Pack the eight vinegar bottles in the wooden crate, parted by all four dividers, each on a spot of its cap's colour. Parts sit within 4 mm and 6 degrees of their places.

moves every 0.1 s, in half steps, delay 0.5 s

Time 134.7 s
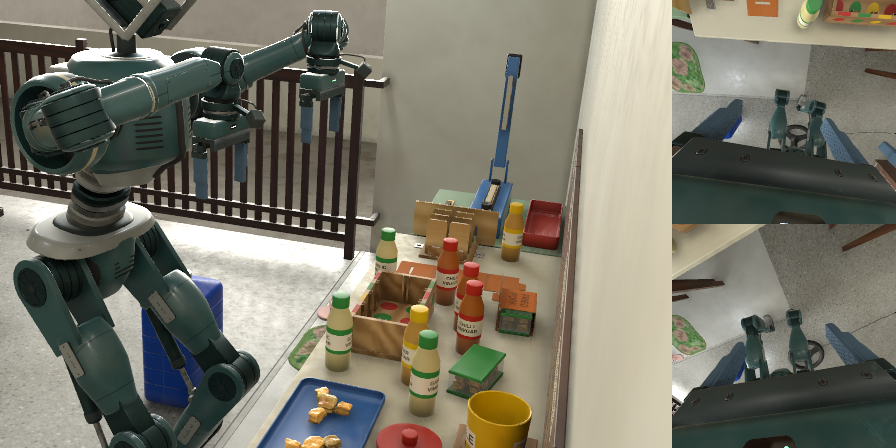C520 R455612595501600501456501410110e413569533 L497601653500600499456500410110e497560728

hold
B505500498
B517501493
B533502487
B546502481
B554502478
B556502477
B552502479
B541501483
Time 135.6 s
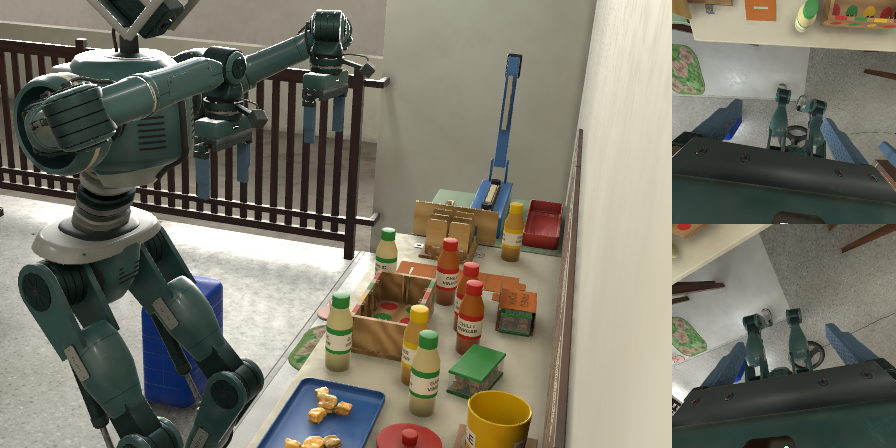C520 R458612593501600501455501411110e414569532 L501600651501600499455500411110e500560726

B525501490
hold
hold
hold
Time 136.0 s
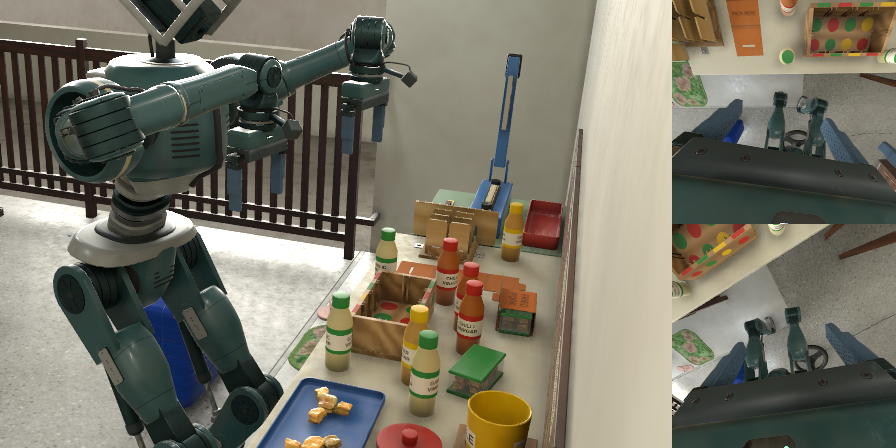C520 R475612579501600501449501414110e426569522 L521601634500600499450500414110e523560711

hold
hold
hold
hold
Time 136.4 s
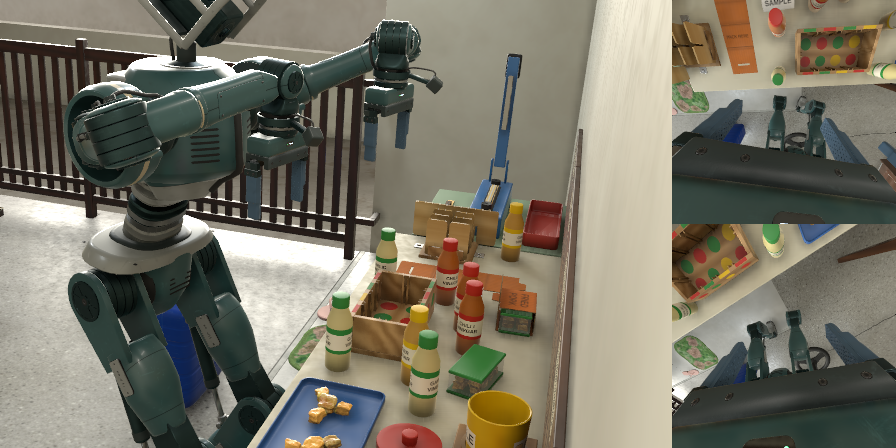C520 R481612573501600501447501415110e433569516 L529601627500600499447500415110e536560701

R488500474500508500500 L517512519500496500460
R474500445500516500500 L536526540500492500460
R464500421500520500500 L551538559500490500460
R458500408500518502500 L560544568500492500460
R455500402500518502500 L565548573502492500460
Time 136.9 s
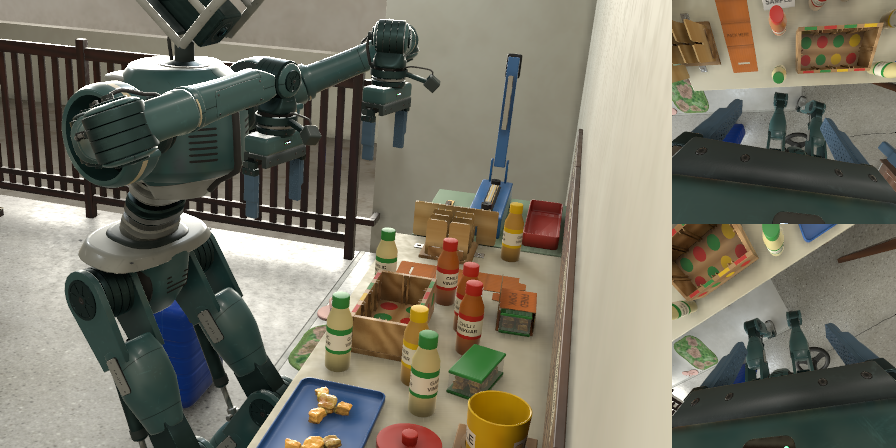C520 R481612574501600501447501415110e432569517 L528601628500600499448500415110e535560701

R453500399500520500500e403522488 L565548575502490500460e478534563
R453500399498520500500e405518497 L565548573500490500460
R455500402498520502500 L565546573500490500461
R463500417498518502500 L565548573502492500500
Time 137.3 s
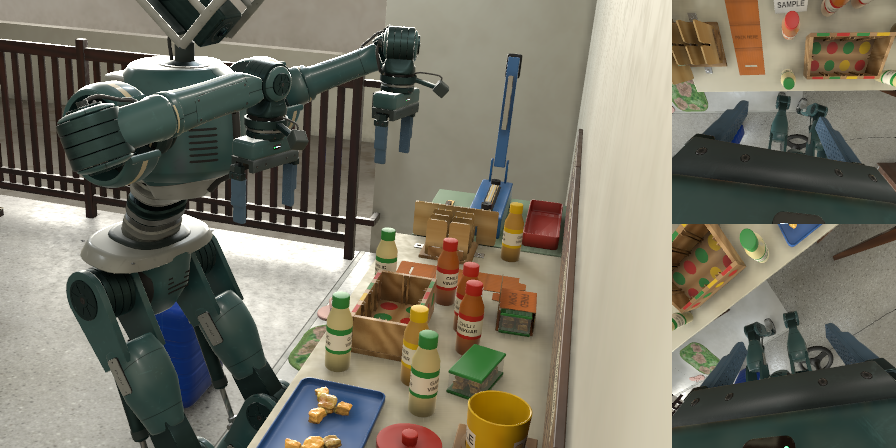C520 R476612564501600501440501420110e422571513 L535605635500600499451499413091e535565709

R470500432500518502500 L565548573502492498500
R482500461 L565550573500490498500
L562554571500490500500
R500500500498502500500 L552570557500490500500
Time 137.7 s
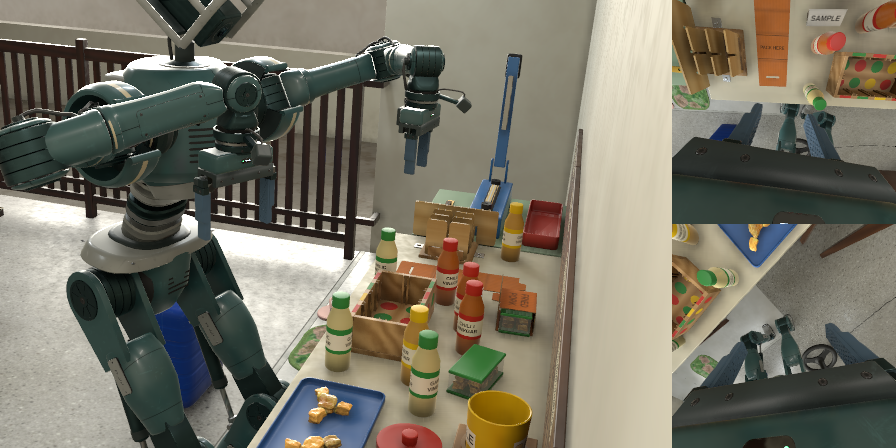C520 R467612543501600501429501429110e401577510 L549615650500600499457499410055e531573723

L536582540500492500500
L519582521500492498500
L505570507500492498500
L500540500500494500500
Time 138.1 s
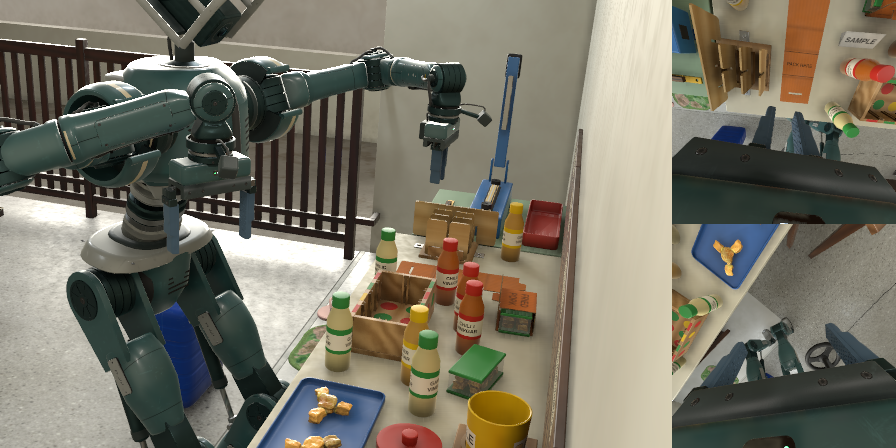C520 R460612528500600501422501438110e391580511 L562625666500600500464500407025e526580731

hold
hold
hold
hold
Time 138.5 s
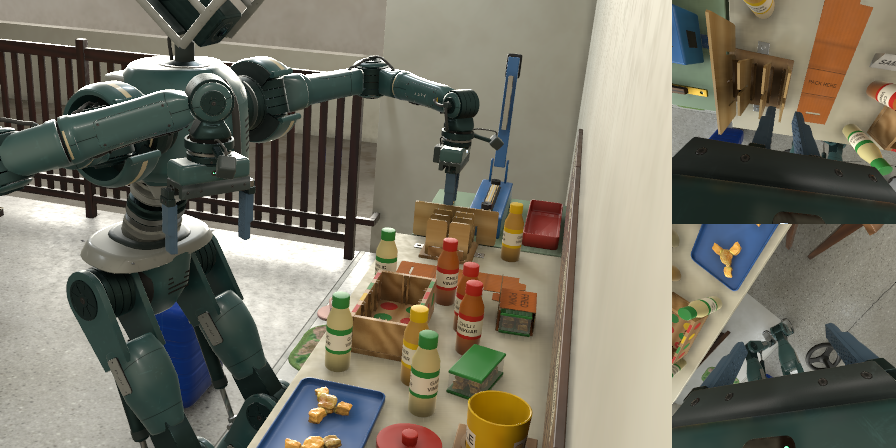C520 R460612528500600500421500439110e391580511 L571642675500600500470500405025e524585735

L500522498
L503544496500500498500
L502550498e505502493
L502540498500498498476
L500524500
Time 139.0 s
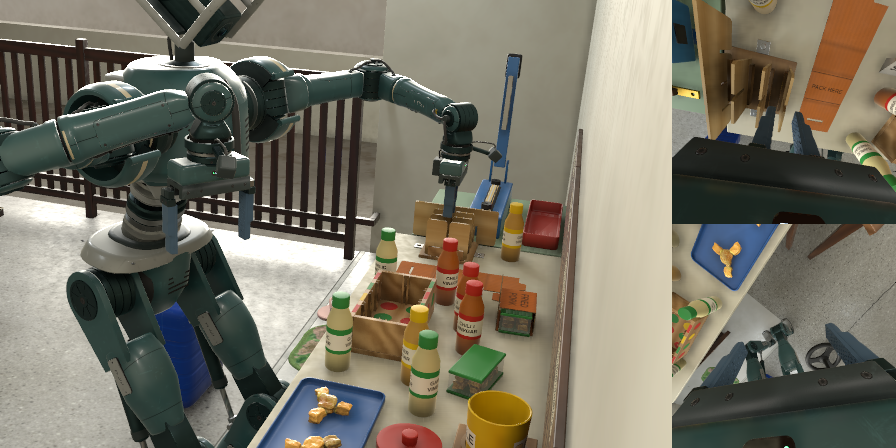C520 R460612528500600500421500439110e391580511 L571647675500600500472500404025e525586734

hold
L500502500
hold
hold
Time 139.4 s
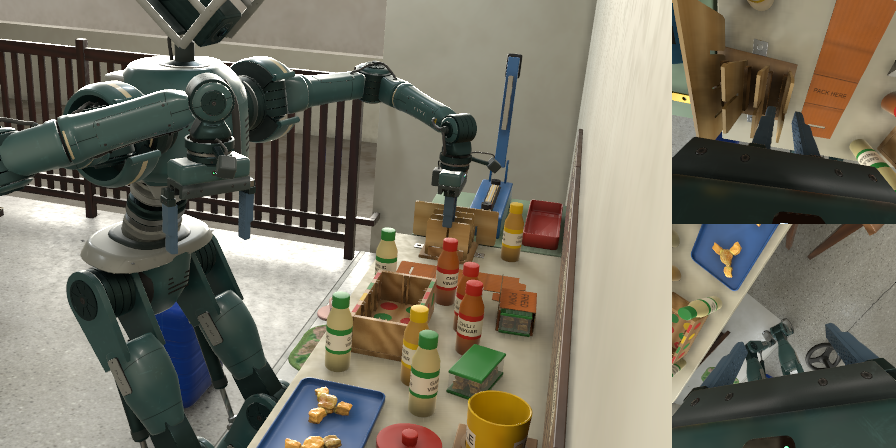C520 R461612528500600500421500439110e391580511 L571654675500600500472500404025e525587733

hold
hold
L500478500
L500450500
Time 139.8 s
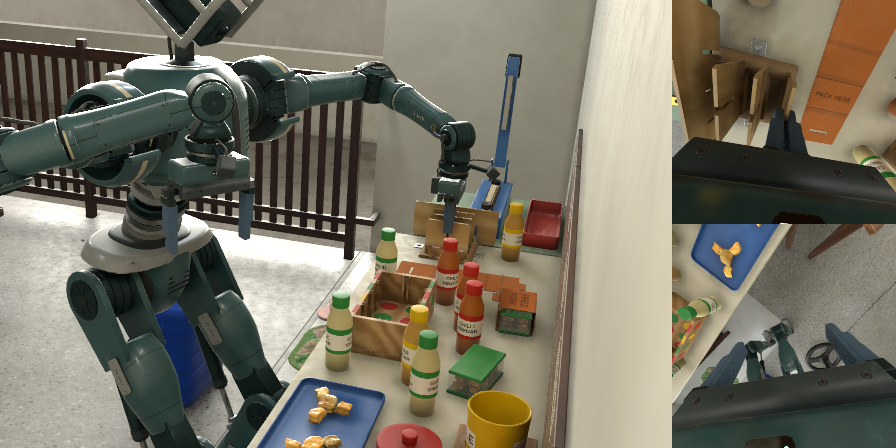C520 R460612528500600500421500439110e391580511 L571657675501600500473500404004e526587733

R500500500 L500420500
L500402500
L500392498
L499394492
L491404468e511468482
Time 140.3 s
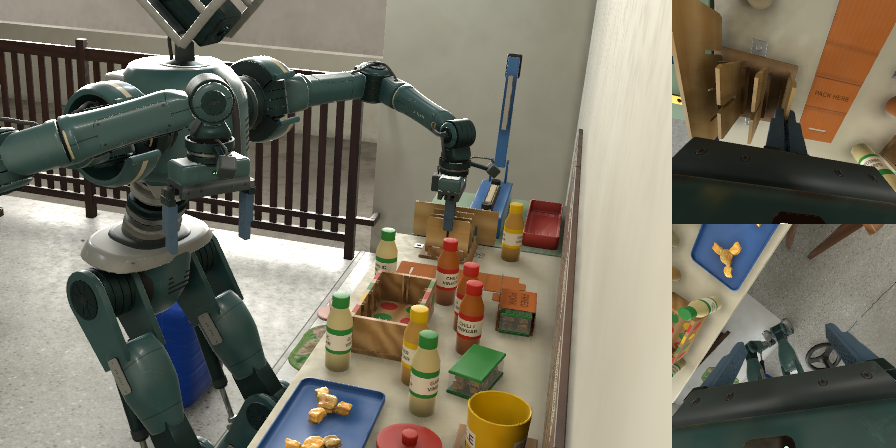C520 R461612528500600500421500439110e391580511 L571654675501600500473500404003e526587733

L479420444
L469446418500500500500
L465474403
L462494399
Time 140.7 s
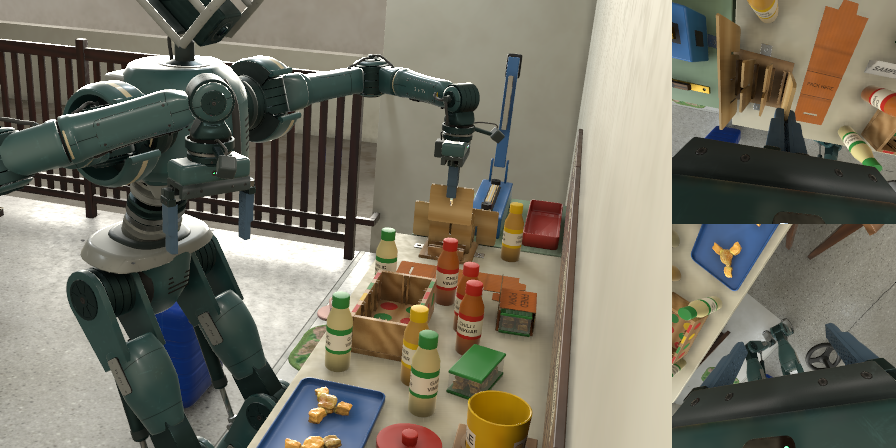C520 R461612528500600500421500439110e391580511 L571633675501600500473500404003e524584734

L460500396e531474432
L460500396
L460500396
L460500396
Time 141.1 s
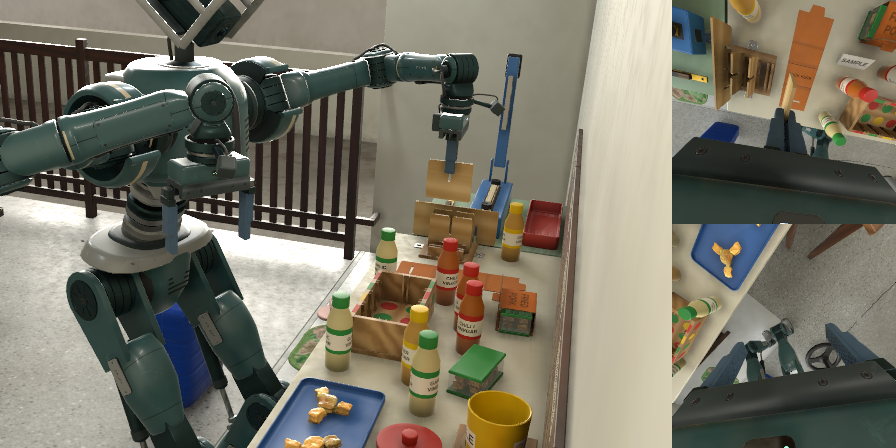C520 R460612528500600500421500439110e391580511 L566618661501600500473500404003e529577728

L462500397
L462500397e512480411
L460500396e507480408
L462500397498502500500e501484405
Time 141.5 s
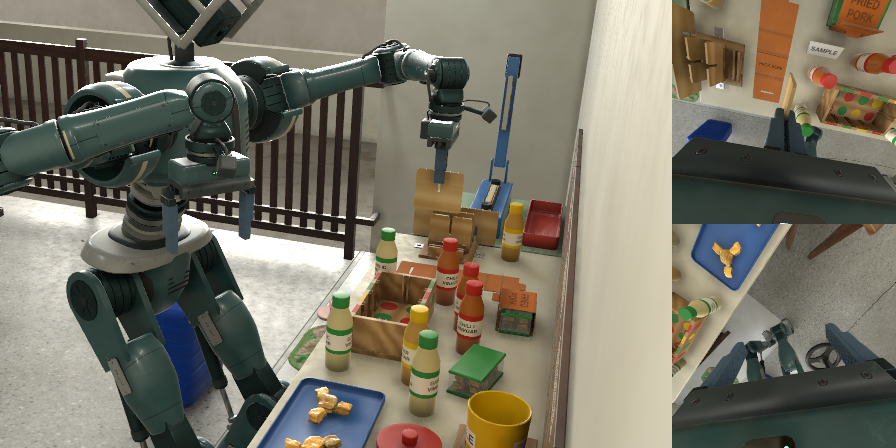C520 R461612528500600500421500439110e391580511 L558618639501600500473500404003e535572713

L460500396
L460500396498500500500
L460502396
L462510399
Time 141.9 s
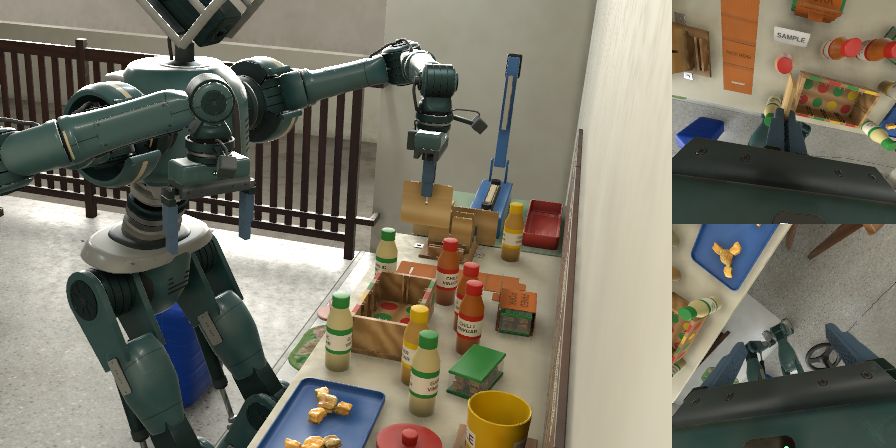C520 R461612528500600500421500439110e391580511 L550618617501600500473500404003e540568695

L463522403
L470550420
L479574442
L489582468
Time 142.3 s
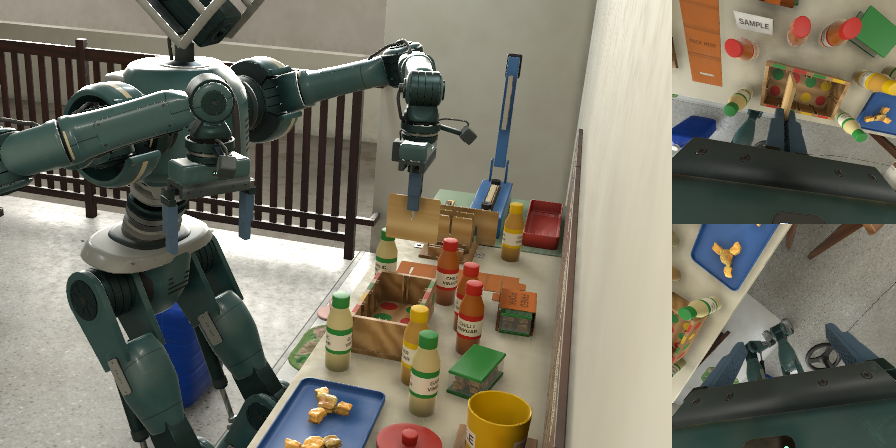C520 R461612528500600500421500439110e391580511 L541618596500600499473499404003e539566674

L494572487
L499544496
L500516500
hold
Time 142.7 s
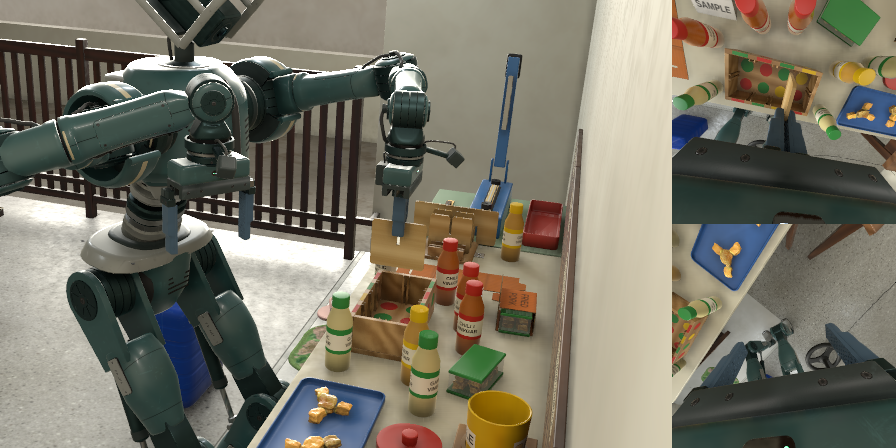C520 R460612528500600500421500439110e391580511 L534628576500600499473500404003e534571651

hold
hold
hold
L498514500
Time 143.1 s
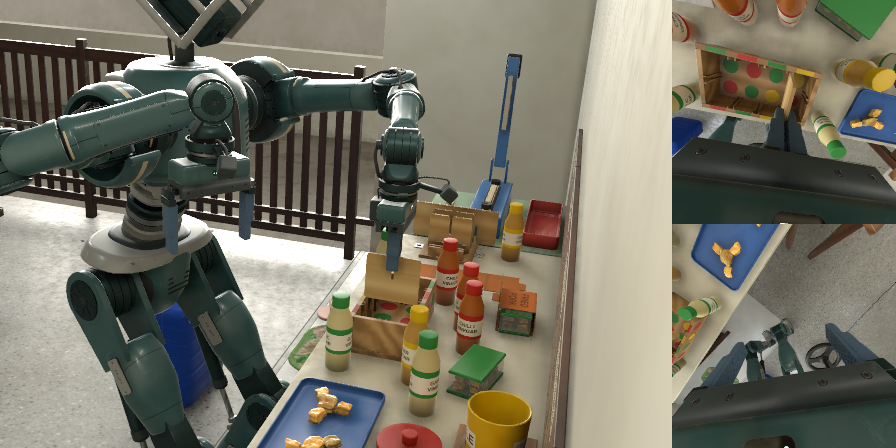C520 R461612528500600500421500439110e391580511 L533638574501600499473499404003e534577649

L498528498502500500500e497506493
L498540500
L500542500
L500556500
L502564500
L500552500
